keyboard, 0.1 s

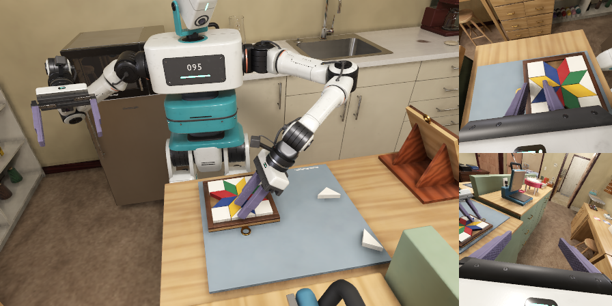R -444 399 691, 35 44 -83, -89 -11 -44, 128. L -1 614 614, -57 82 -9, -15 0 99, 39. Base. Camera 669, -3 57 82, 100 6 0

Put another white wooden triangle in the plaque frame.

L> d2 r8 s1 q1 z9
